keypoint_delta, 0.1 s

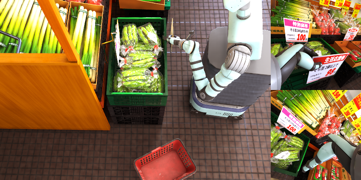R 96 1249 1134, 0 100 0, -96 0 27, 81, tips 13 -10 103, 18 89 104, 3 90 105. L 187 1474 1019, 2 62 79, 100 0 -2, 10, tips 13 -29 104, 18 -51 105, 4 -54 105. Camera 2228, -4 92 40, 100 4 0

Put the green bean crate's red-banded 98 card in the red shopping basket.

R500500500 L500501502489501500510501500t501488496i499508497m500504498
